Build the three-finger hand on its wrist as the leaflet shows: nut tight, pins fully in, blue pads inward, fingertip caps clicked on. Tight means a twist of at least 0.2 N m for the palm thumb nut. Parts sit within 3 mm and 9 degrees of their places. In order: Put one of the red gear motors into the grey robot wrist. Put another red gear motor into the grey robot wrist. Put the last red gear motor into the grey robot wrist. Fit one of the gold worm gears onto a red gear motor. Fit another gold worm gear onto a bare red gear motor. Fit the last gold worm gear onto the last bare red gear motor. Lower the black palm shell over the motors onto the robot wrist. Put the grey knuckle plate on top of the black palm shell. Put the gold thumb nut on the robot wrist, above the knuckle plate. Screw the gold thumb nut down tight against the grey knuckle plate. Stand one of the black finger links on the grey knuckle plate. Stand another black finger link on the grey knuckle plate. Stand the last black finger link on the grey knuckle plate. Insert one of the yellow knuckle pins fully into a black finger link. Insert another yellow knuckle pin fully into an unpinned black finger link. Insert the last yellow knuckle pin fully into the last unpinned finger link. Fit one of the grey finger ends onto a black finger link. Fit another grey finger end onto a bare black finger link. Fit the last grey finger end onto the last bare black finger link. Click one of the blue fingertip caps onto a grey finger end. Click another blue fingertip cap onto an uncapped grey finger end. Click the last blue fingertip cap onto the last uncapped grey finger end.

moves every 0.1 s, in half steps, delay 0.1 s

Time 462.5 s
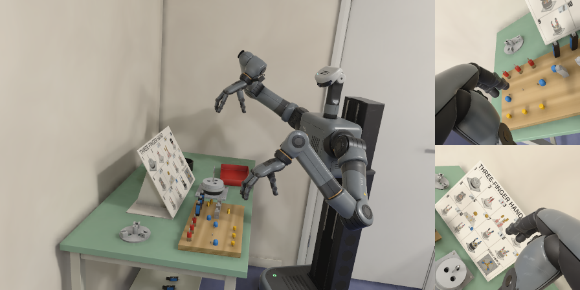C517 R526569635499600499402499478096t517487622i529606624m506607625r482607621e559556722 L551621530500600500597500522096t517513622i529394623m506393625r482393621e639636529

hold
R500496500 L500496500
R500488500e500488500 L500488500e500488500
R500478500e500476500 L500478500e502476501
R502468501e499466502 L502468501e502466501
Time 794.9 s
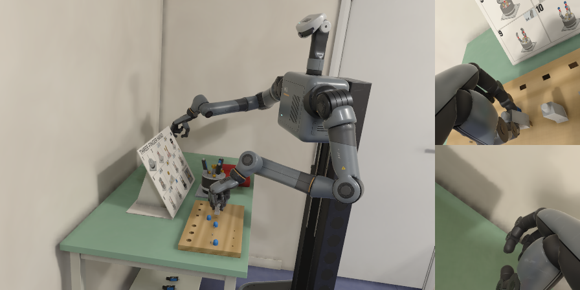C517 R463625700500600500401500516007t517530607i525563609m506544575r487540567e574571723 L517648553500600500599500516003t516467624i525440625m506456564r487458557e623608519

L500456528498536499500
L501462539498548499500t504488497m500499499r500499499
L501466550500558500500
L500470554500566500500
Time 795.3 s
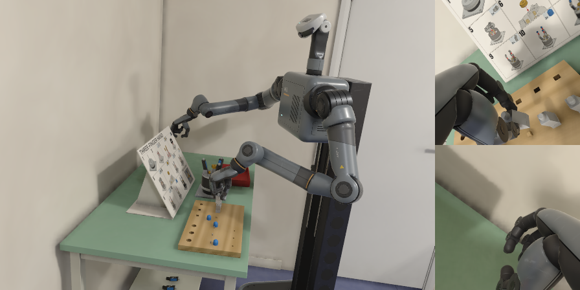C517 R463625700500600500401500516007t517530607i525563609m506544575r487540567e574571723 L517639560500600499599500486003t516467624i525440625m506455563r486458556e617605512

L501470556500570500500
L501470556500570500500
L499470556499570502500
L499470556499570502500
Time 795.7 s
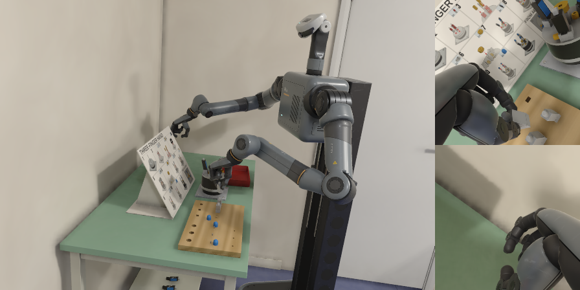C517 R463625700500600500401500516007t517530607i525563609m506544575r487540567e574571723 L516633572498600498580500440004t516468624i525440625m506455563r486457556e603599503

L501470556500570500500
L501470556500570500500
L499470556500570500500
L497470555500570500500
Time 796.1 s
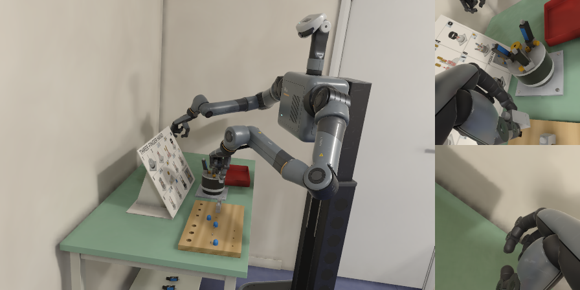C517 R463625700500600500401500516007t517530607i525563609m506544575r487540567e574571723 L516626584496600498539499408004t516468624i525440625m506455563r486457556e585593500

L499470556502570501500
L499470558502570501500
L499470558501570503500
L497468557501570503500
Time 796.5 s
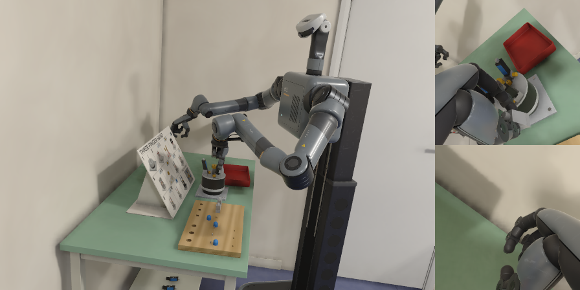C517 R463625700500600500401500516007t517530607i525563609m506544575r487540567e574571723 L516620596494600500488499401004t516468624i525440625m506455563r486457556e566588507

L499470556500570500500
L500474554500566500500
L499482547502558501500
L500492539502548501500
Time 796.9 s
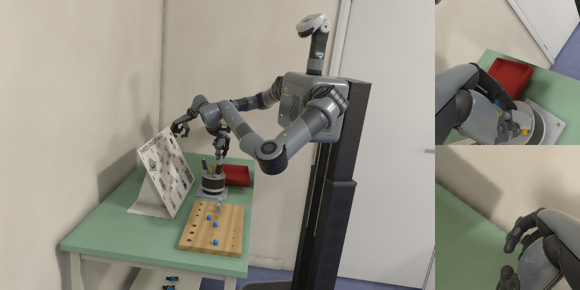C517 R463625700500600500401500516007t517530607i525563609m506544575r487540567e574571723 L516614608494600503441499419004t516468624i525440625m506455563r486457556e550581520

L500502528499534502500
L500510515499522502500
L500514506
L499512502
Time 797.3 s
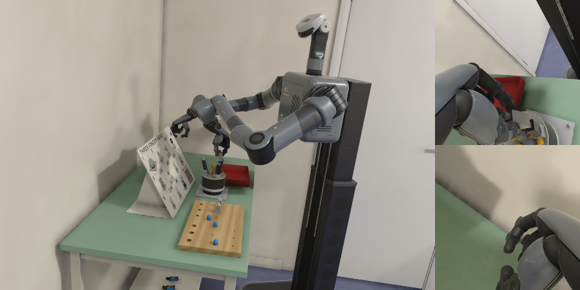C517 R463625700500600500401500516007t517530607i525563609m506544575r487540567e574571723 L516615614494600505424499435004t516468624i525440625m506455563r486457556e546580526

hold
hold
hold
L499502502499498497500
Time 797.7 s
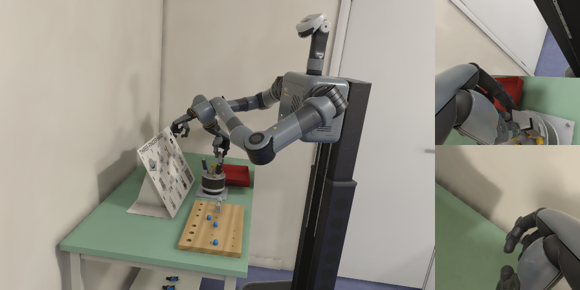C517 R463625700500600500401500516007t517530607i525563609m506544575r487540567e574571723 L516616614494600505424499435004t516468624i525440625m506455563r486457556e546580526

L497504503495498496500
L496504505493498495500
L496504505493496495500t504488496
L499502504
